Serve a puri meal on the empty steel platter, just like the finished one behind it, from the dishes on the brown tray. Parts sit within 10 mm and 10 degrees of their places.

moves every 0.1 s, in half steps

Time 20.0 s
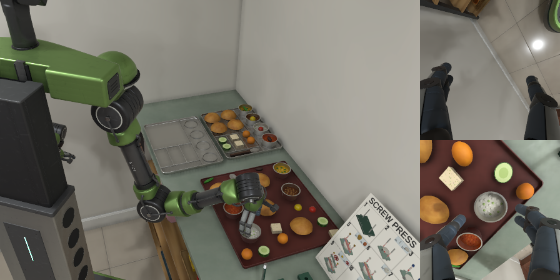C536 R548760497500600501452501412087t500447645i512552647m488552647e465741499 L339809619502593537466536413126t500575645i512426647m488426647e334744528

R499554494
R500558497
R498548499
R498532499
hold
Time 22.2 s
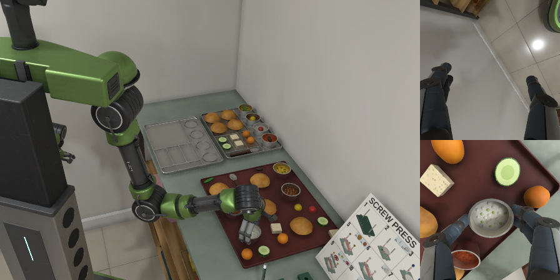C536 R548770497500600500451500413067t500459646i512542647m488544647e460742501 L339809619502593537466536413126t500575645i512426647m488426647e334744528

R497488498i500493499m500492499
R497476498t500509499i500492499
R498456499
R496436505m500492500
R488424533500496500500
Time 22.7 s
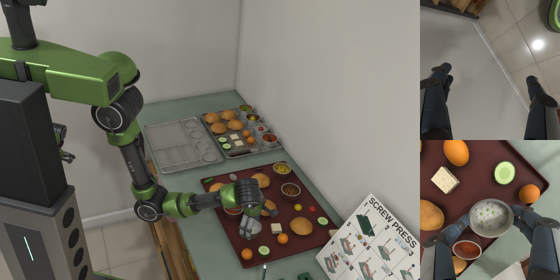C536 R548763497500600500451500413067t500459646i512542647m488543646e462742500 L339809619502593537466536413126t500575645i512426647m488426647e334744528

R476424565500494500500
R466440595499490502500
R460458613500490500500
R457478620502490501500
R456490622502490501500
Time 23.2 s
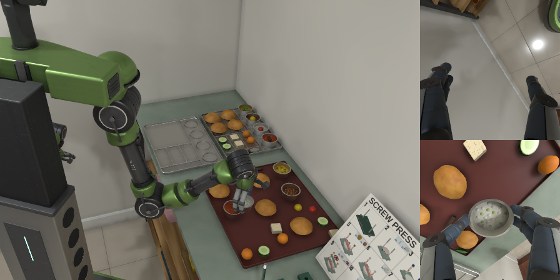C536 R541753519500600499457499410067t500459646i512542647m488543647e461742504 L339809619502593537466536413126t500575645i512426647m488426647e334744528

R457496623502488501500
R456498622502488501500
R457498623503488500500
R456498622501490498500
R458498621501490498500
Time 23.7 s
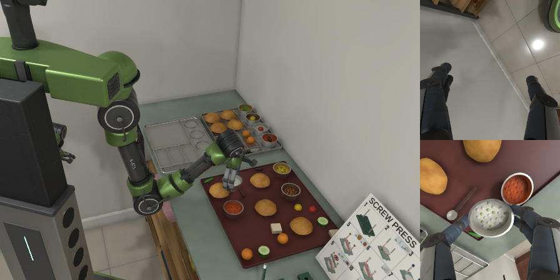C536 R532753546500600499465499406067t500459646i512542647m488543647e456743509 L339809619502593537466536413126t500575645i512426647m488426647e334744528

R456498622502490501500
R457498623502488501500
R457498623502488501500
R458498621503488500500
R457496623503490500500
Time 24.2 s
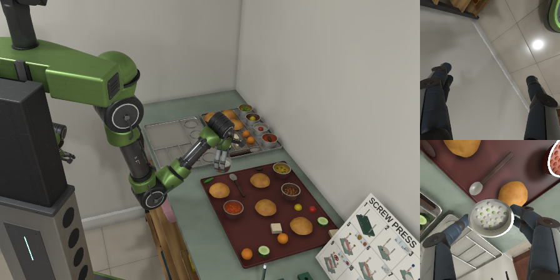C536 R523753573500600499473499404067t500459646i512542647m488543647e457742515 L339809619502593537466536413126t500575645i512426647m488426647e334744528

R456498622503490500500
R456498622501488498500
R457502620500488500500
R458506621502488501500
R458512621502490501500
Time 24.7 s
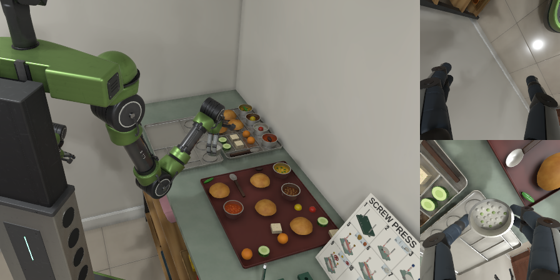C536 R514754600500600499481499402067t500459646i512542647m488543647e461740525 L339809619502593537466536413126t500575645i512426647m488426647e334744528

R457518620503490500500
R457520620501490498500
R459518617503488500500
R463514605503490500500
R469508587503492500500
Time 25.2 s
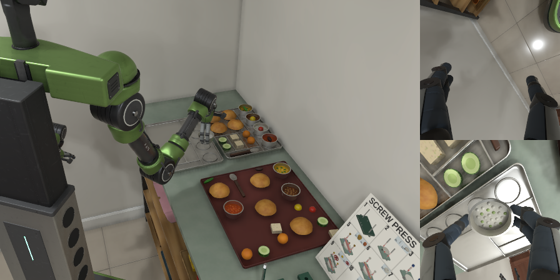C536 R506758625500600499489499401067t500459646i512542647m488543647e463735538 L339810619502593537466536413126t500575645i512426647m488426647e334744528

R477504560
R485500539500496500500
R493498520
hold
hold
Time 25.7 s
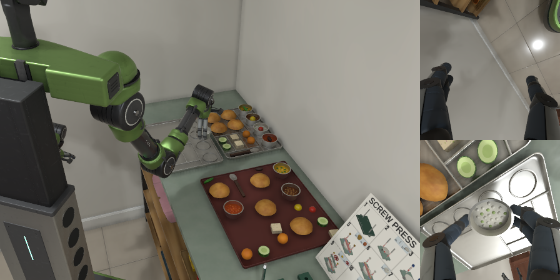C536 R504759632500600499491499400067t500459646i512542647m488543647e463733544 L339809619503593537466536413126t500575645i512426647m488426647e334744527

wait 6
R500496497
hold
hold
R502514497503500500500
R502534497
R501550496
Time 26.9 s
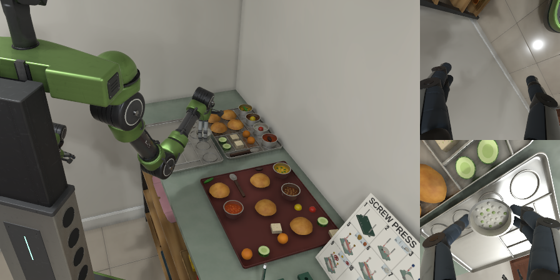C536 R504762632500600500491500400067t500459646i512542647m488543647e463733543 L339810619503593537466536413126t500575645i512426647m488426647e334744527

R500554497
R500544497
R498528499
R498514499
hold
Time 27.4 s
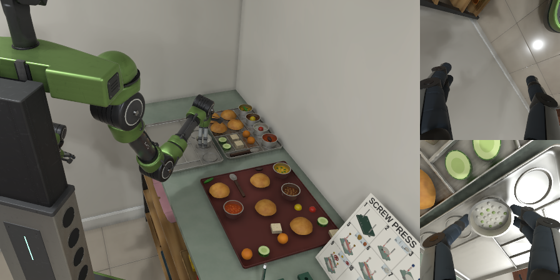C536 R504770632500600500491500400067t500459646i512542647m488543647e462735541 L339810619503593537466536413126t500575645i512426647m488426647e334744527

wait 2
R500498497t500507499i500495500m500494500
R500500497t500502500i500498500m500498500
R500498497t500499500i500501500m500501500
R498496499t500498500i500502500m500502500
R498494499t500497500i500503500m500503500
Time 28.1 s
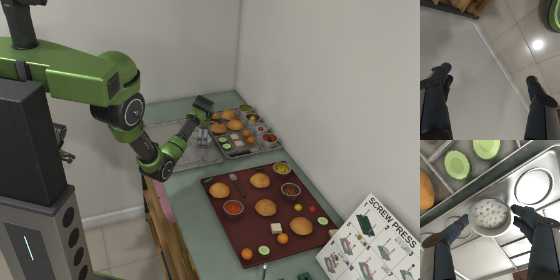C536 R504770632500600500491500400070t500457646i512543647m488545647e462735541 L339810619503593537466536413126t500575645i512426647m488426647e334744527

R498494499t500496500i500504500m500504500
R498494499t500492500i500506500m500506500
R498490499t500494500m500503500
R500478497
R500464493
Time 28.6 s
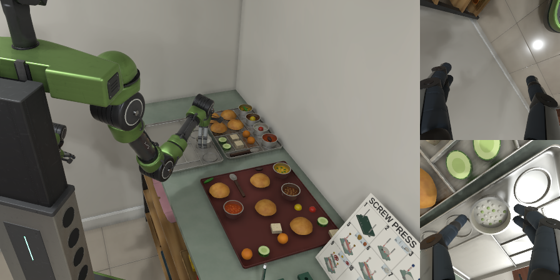C536 R504768632500600500491500400083t500450646i512550647m488550647e462735541 L339810619503593537466536413126t500575645i512426647m488426647e334744528

R508450473
R514444448500502500500
R522450414500506500500
R529460389
R535476374500508500500
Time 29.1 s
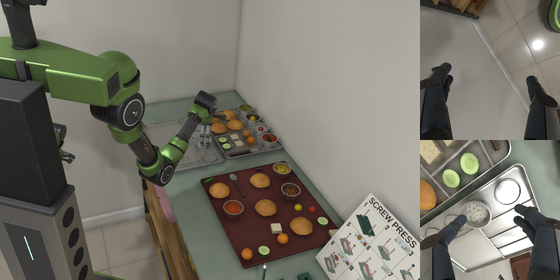C536 R508758620500600501489501401083t500449646i512550647m488550647e462737535 L339810619503593537466536413126t500575645i512426647m488426647e334744527

R537488368499508502500
R536496367499508502500
R536498367497506500500
R536500367498506499500
R536500367498508499500
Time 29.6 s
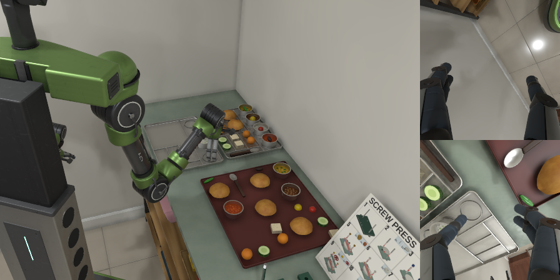C536 R516757591500600501483501401083t500449646i512550647m488550647e458741520 L339809619503593537466536413126t500575645i512426647m488426647e334744528

R536500367500508500500
R536500367499508502500
R536500367499508502500
R536500367497508500500
R537500368498508499500
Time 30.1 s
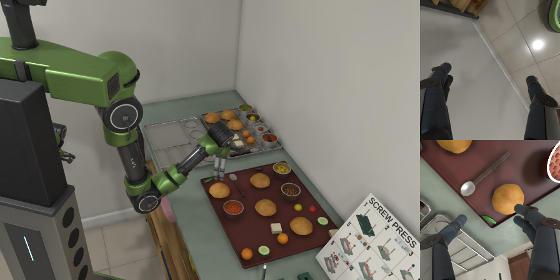C536 R524757562499600501478501403083t500449646i512550647m488550647e453743511 L339809619503593537466536413126t500575645i512426647m488426647e334744528

R537502368498508499500
R536502367498506499500
R534502368498506499500
R530500384497506500500
R525500404499506502500
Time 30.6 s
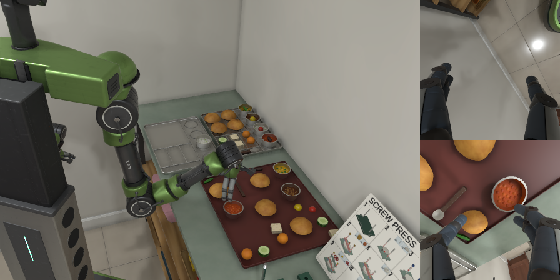C536 R532758534500600501473501404083t500449646i512550647m488550647e452743506 L339809619503593537466536413126t500575645i512426647m488426647e334744528

R519498432
R512500454
R505498476498502499500
hold
R498498496
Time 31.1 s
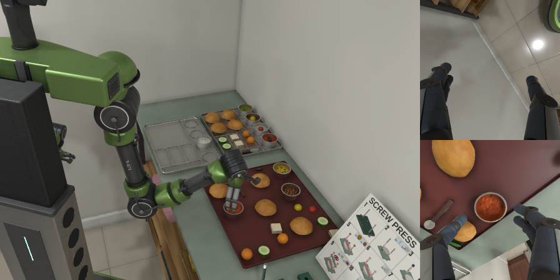C536 R535758525500600501470501404083t500449646i512550647m488550647e454743505 L339809619502593537466536413126t500575645i512426647m488426647e334744528

hold
hold
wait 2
R498518499t500497500i500502500m500502500
R498538499
R497554498t500498500
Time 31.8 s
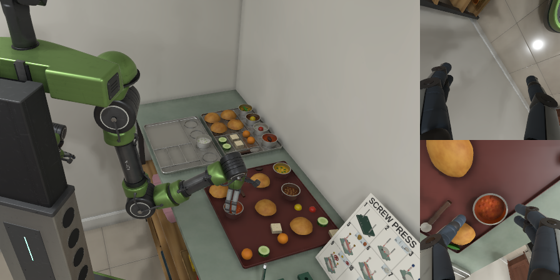C536 R535762525500600500470500404087t500447646i512551647m488551647e452743505 L339809619502593537466536413126t500575645i512426647m488426647e334744528

R498558499
R498548499
R498534499
hold
hold
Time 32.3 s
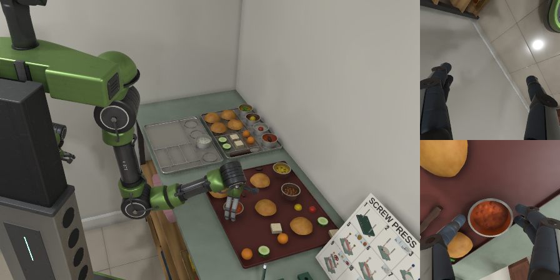C536 R534770525500600500470500405087t500447646i512552647m488551647e448744505 L339809619502593537466536413126t500575645i512426647m488426647e334744528

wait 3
Rt500505500i500496500m500496500
hold
Rt500505500i500496500m500496500
Rt500505500i500495500m500496500
R500500497t500505500m500496500
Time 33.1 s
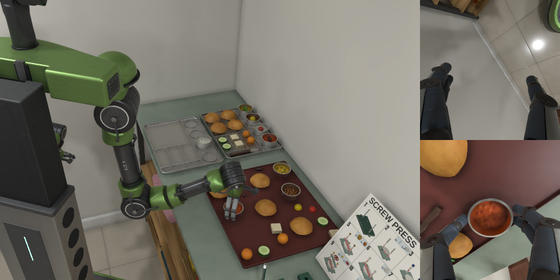C536 R534770525500600500470500405075t500454646i512546647m488546647e448744505 L339809619502593537466536413126t500575645i512426647m488426647e334744528

Rt500505500i500495500m500495500
Rt500505500i500495500m500495500
Rt500505500i500495500m500495500
Rt500499500i500495500m500501500
Rt500503500i500498500m500498500
Rt500507499i500496499m500495499
Rt500511499i500494499m500493499
R498494499
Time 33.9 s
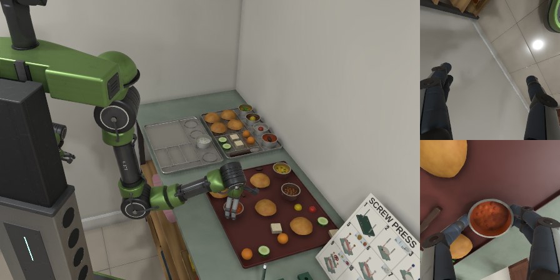C536 R535770525500600500470500405067t500458645i512542646m488543646e448744505 L339809619502593537466536413126t500575645i512426647m488426647e334744528

R498484499t500510499i500492500m500492500
R498466503
R494446511
R490430530
R483422560
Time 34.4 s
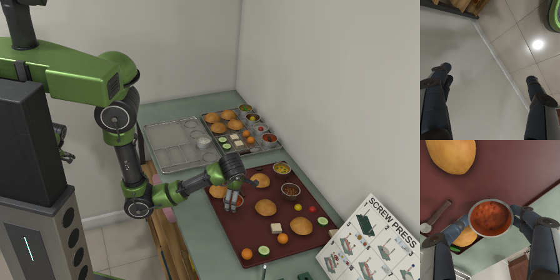C536 R534761528500600500470500405067t500458645i512542647m488543647e451744506 L339809619502593537466536413126t500575645i512426647m488426647e334744528

R474430588
R468446609
R466466618
R464482623
R463494625
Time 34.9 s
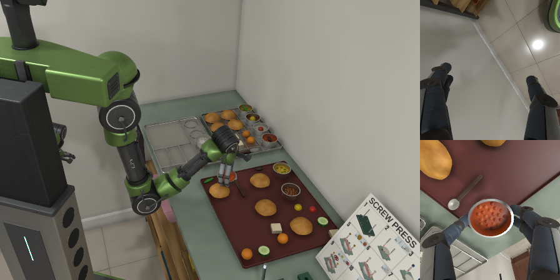C536 R527752552500600500470500405067t500458645i512542647m488543647e454743509 L339810619502593537466536413126t500575645i512426647m488426647e334744528

R463498625
R463500625
R466504625
R464510623
R466514625
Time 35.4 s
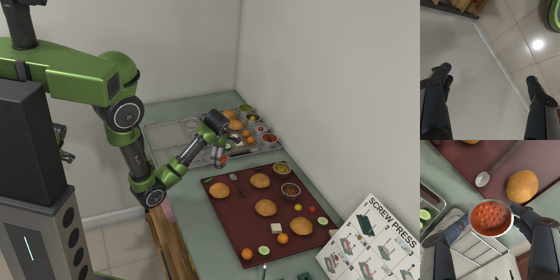C536 R520754580500600500470500405067t500458645i512542647m488543647e457742516 L339809619502593537466536413126t500575645i512426647m488426647e334744528

R464518623
R464518623
R466516615
R471510598
R478504576
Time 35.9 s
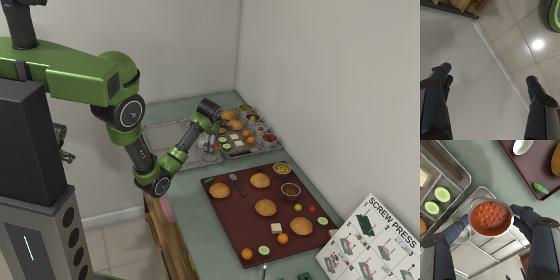C536 R513758605500600500470500405067t500458645i512542647m488543647e459740526 L339810619502593537466536413126t500575645i512426647m488426647e334744528

R484502551
R490498530
hold
hold
hold
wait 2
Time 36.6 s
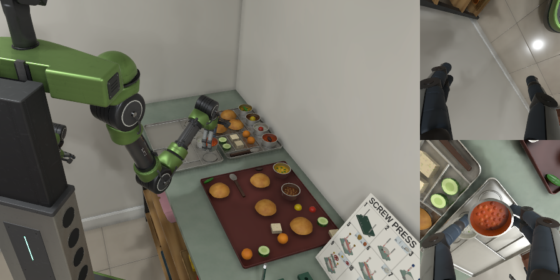C536 R512758610500600500470500405067t500458645i512542647m488543647e460739530 L339810619503593537466536413126t500575645i512426647m488426647e334744528

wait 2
R501516498500498500500
R503534500
R503552500
R501556498
R500546497
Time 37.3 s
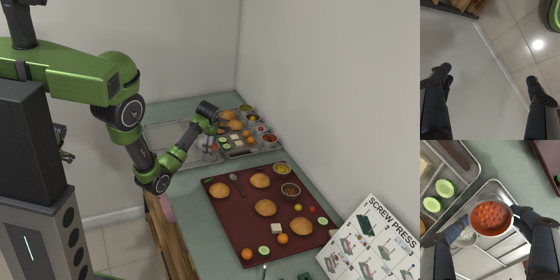C536 R512765610500600500471500404067t500458645i512542647m488543647e459739528 L339809619503593537466536413126t500575645i512426647m488426647e334744528

R498532499
hold
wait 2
R500498497
hold
hold
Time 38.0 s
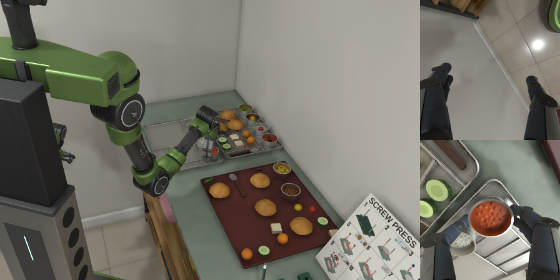C536 R512770610500600500471500404067t500458645i512542647m488543647e458740527 L339809619503593537466536413126t500575645i512426647m488426647e334744528

R498500499t500505500i500496500m500496500
Rt500499500i500499500m500500501
Rt500498500i500501500m500501500
R498496499t500497500i500503500m500503500
Rt500497500i500504500m500504500
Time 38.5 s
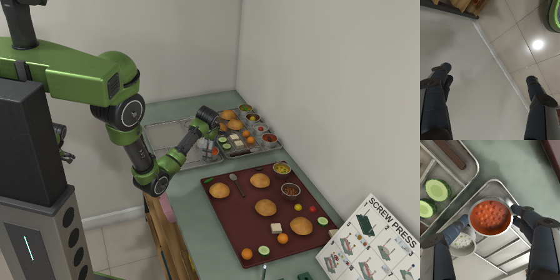C536 R512770611500600500471500404072t500455645i512544647m488545647e458740527 L339809619503593537466536413126t500575645i512426647m488426647e334744528

R500494497t500493500i500507500m500507500
R500492497m500504500
R501490498m500502499
R500480500
R502468497
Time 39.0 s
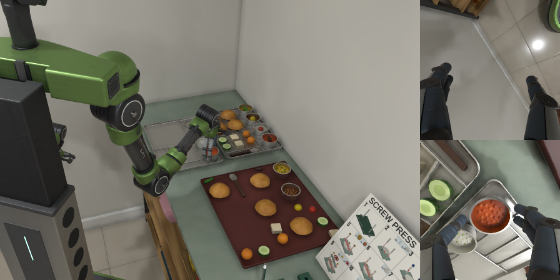C536 R512768611500600500471500404083t500449645i512550647m488549647e459740528 L339810619503593537466536413126t500575645i512426647m488426647e334744528

R519452492
R543444483
R573448473
R597460465
R611476459
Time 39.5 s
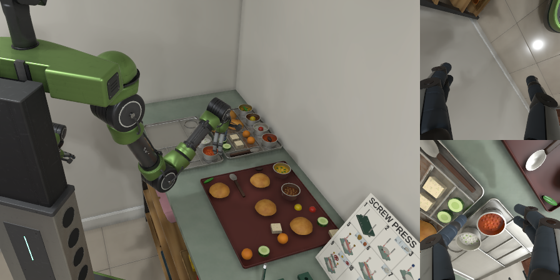C536 R526758606500600500471500404083t500449645i512550647m488550646e465737531 L339810619503593537466536413126t500575645i512426647m488426647e334744528

R617486458
R618492456
R618496456
R618498456
R617498455
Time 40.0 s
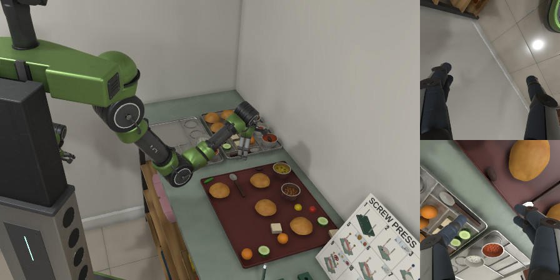C536 R552757597499600500471500404083t500449645i512550647m488550646e479732533 L339809619503593537466536413126t500575645i512426647m488426647e334744528

R617498455
R618500456
R618500456
R615498457
R602498461
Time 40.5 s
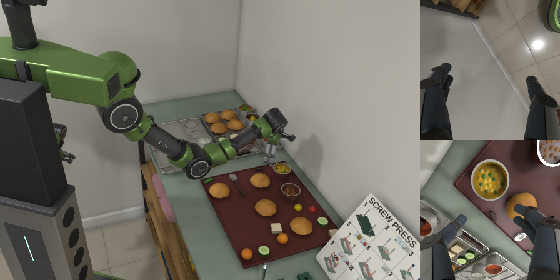C536 R577758588499600500471500404083t500449645i512550647m488550646e496722533 L339809619502593537466536413126t500575645i512426647m488426647e334744528

R584496468
R557498478
R536496485
R517498490
R506496495
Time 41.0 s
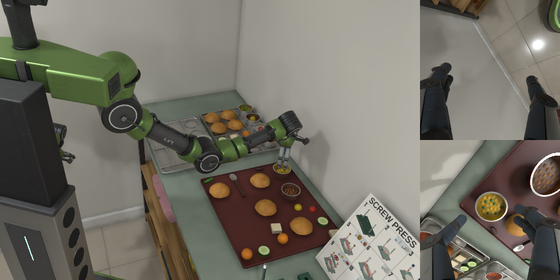C536 R588758584499600500471500404083t500449645i512550647m488550646e505714533 L339809619502593537466536413126t500575645i512426647m488426647e334744528

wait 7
R497496500
hold
hold
hold
R495516496t500498500i500502499m500502500
R495536494
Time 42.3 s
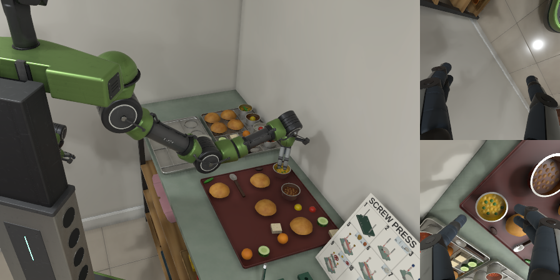C536 R588758584500600500471500404084t500449645i512550647m488550646e505714533 L339809619502593537466536413126t500575645i512426647m488426647e334744528

R495556494500502500500i500502500m500502500
R497558498
R497548498
R497532498
R497516498
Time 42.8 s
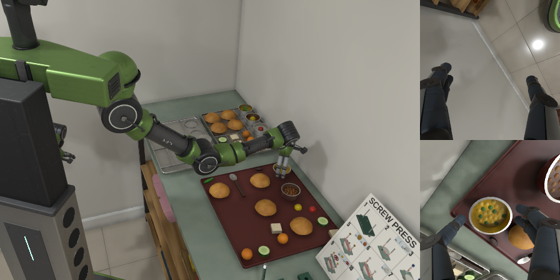C536 R588769584499600500470500404087t500447645i512552647m488551646e504716532 L339809619502593537466536413126t500575645i512426647m488426647e334744528

hold
hold
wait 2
Rt500505500i500495500m500495500
hold
Rt500505500m500495500
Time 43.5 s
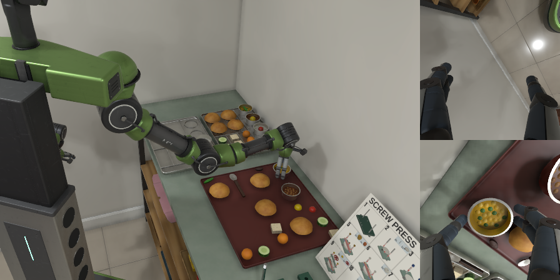C536 R588770584500600500470500405079t500452645i512548647m488547646e503716532 L339809619502593537466536413126t500575645i512426647m488426647e334744528

Rt500505500i500495500m500495500
Rt500505500i500495500m500495500
Rt500505500i500495500m500495500
Rt500505500i500495500m500495500
Rt500501500i500495500m500499500
Rt500499500i500495500
Rt500503500i500499500m500498500
Rt500508500i500497500m500495500
Rt500512499i500495500m500493500
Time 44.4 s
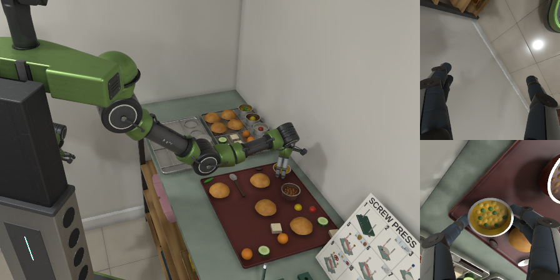C536 R588770584500600500470500405068t500457646i512542647m488542646e503716532 L339809619502593537466536413126t500575645i512426647m488426647e334744528

R498492499t500510499i500494499m500493500
R498482499t500510499i500492499m500492499
R498464499t500509499m500491499
R497442500
R482426514500498500500
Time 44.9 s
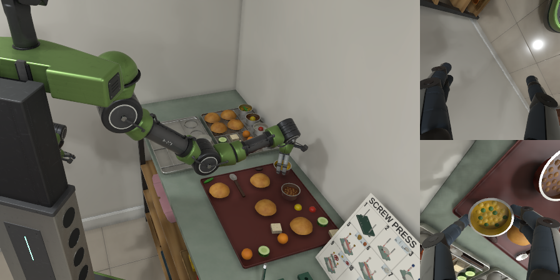C536 R588764584500600500470500405067t500458645i512542647m488542646e504716532 L339809619502593537466536413126t500575645i512426647m488426647e334744528

R458420536500494500500
R430430560500492500500
R412450577500490500500
R403468585500488500500
R399484587500488500500
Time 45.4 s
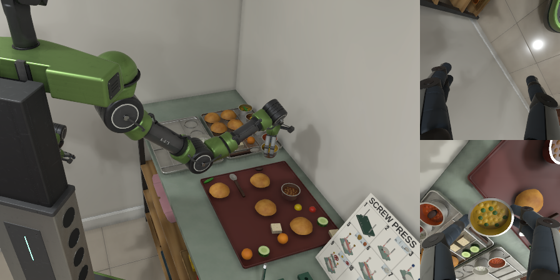C536 R572752598500600500477500403067t500458645i512542647m488542646e498719537 L339809619502593537466536413126t500575645i512426647m488426647e334744528

R398492589500488500500
R398496589500488500500
R397496590500488500500
R398496589500488500500
R398498589500488500500
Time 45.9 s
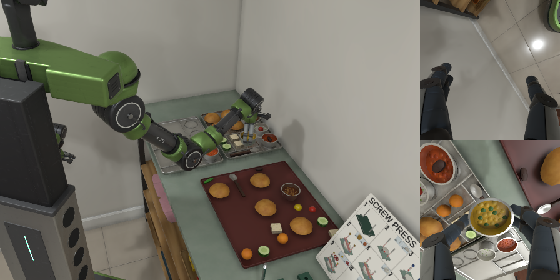C536 R551752618500600500486500401067t500458645i512542647m488542646e487722544 L339809619502593537466536413126t500575645i512426647m488426647e334744527

R398498589502488501500
R398498589502488501500
R398496589502488501500
R398496589500488500500
R398496589500488500500
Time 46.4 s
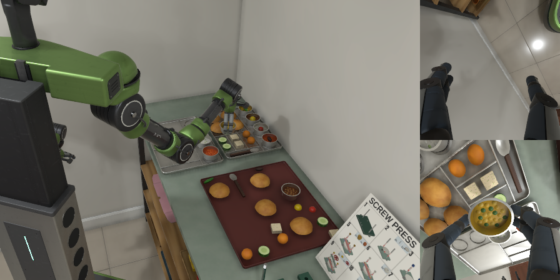C536 R529752637500600500495500400067t500458645i512542647m488542646e479722553 L339809619502593537466536413126t500575645i512426647m488426647e334744527

R398498589500488500500
R400502590502488501500
R400508590500488500500
R399516587502488501500
R399518587500488500500
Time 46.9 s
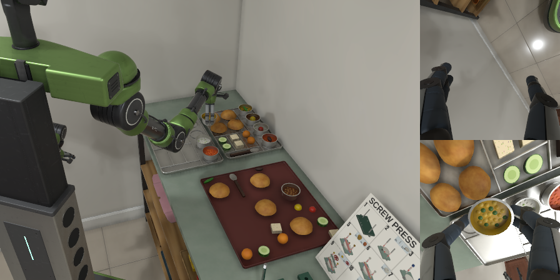C536 R507754657500600499504499400067t500458645i512542647m488542646e472718563 L339810619502593537466536413126t500575645i512426647m488426647e334744527

R401520585500488500500
R409514581503490500500
R420512570503490500500
R437506553
R456500535500494500500
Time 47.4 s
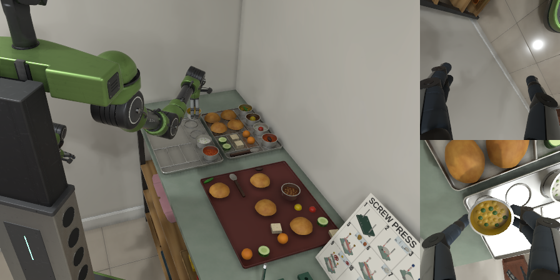C536 R490758673500600500511500401067t500458645i512542647m488542646e465711573 L339810619503593537466536413126t500575645i512426647m488426647e334744527

R476498519
R488496509
hold
hold
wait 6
R501498496
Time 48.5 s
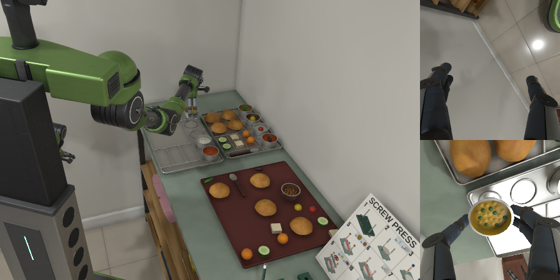C536 R488758675500600500512500401067t500458645i512542647m488542646e464709575 L339810619503593537466536413126t500575645i512426647m488426647e334744527

hold
hold
hold
R501514498
R503534500503500500500
R501550498
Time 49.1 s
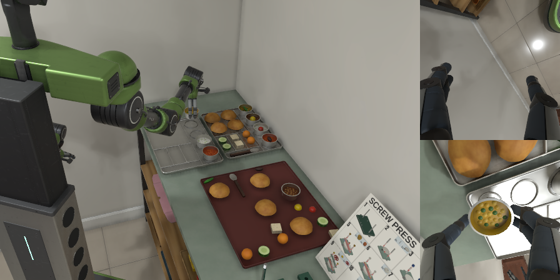C536 R488760675500600500512500401067t500458645i512542647m488542646e464709575 L339810619503593537466536413126t500575645i512426647m488426647e334744527

R501556498
R500546497
R500530497
R500514497
hold
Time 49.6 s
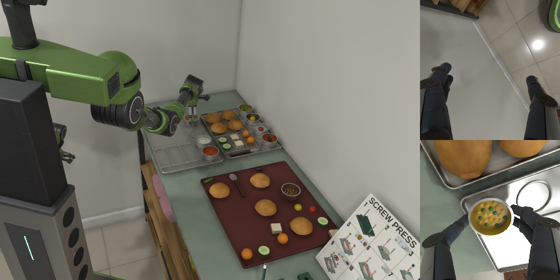C536 R489770675500600501512501401067t500458645i512542647m488542646e464709575 L339810619503593537466536413126t500575645i512426647m488426647e334744527

hold
hold
R500500497t500505500i500496500m500496500
Rt500501500i500500501m500500501
Rt500498500i500502500m500501500
R500498497t500497500i500502500m500502500
